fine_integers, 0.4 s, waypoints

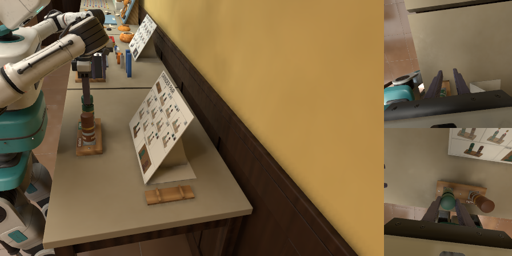R 284 126 154, 0 0 -100, -1 -100 0, 45. L 340 300 183, 0 0 -100, 100 2 0, 34. Base. Camera 320 -1003 693, 31 80 -51, 95 -30 11
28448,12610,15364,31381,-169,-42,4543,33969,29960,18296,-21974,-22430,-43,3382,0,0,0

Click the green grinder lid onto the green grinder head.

28438,12614,14298,31391,-165,-25,3717,33975,29951,18297,-21974,-22428,-44,3382,-6,-6,0
